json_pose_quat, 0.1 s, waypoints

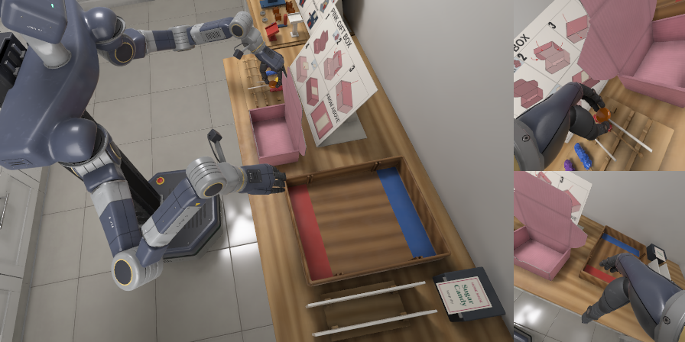R 496 -281 1053, -2 26 -97, 100 8 0, 96, tips 15 -12 123, 21 106 124, 4 106 125, -13 107 122, -28 104 102. L 595 189 932, 1 -8 -100, -89 46 -5, 28, tips 15 -24 124, 23 -67 125, 6 -67 126, -10 -41 57, -21 -40 52. Base. Camera 493 -647 1798, 0 47 -88, 99 -10 -5
{"right": {"position": [0.496, -0.281, 1.053], "rotation": [0.097, -0.673, -0.728, -0.088], "gripper": 0.096, "thumb": [0.015, -0.012, 0.123], "index": [0.021, 0.106, 0.124], "middle": [0.004, 0.106, 0.125], "ring": [-0.013, 0.107, 0.122], "little": [-0.028, 0.104, 0.102]}, "left": {"position": [0.595, 0.189, 0.932], "rotation": [0.016, 0.517, -0.855, 0.038], "gripper": 0.028, "thumb": [0.015, -0.024, 0.124], "index": [0.023, -0.067, 0.125], "middle": [0.006, -0.067, 0.126], "ring": [-0.010, -0.041, 0.057], "little": [-0.021, -0.040, 0.052]}, "base": [0.000, 0.000, 0.000]}

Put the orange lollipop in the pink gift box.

{"right": {"rotation": [0.094, -0.673, -0.728, -0.088]}, "left": {"position": [0.592, 0.189, 0.933], "rotation": [0.017, 0.524, -0.851, 0.038], "gripper": 0.013, "thumb": [0.016, -0.034, 0.122], "index": [0.023, -0.064, 0.124], "middle": [0.006, -0.061, 0.124], "little": [-0.021, -0.041, 0.051]}}
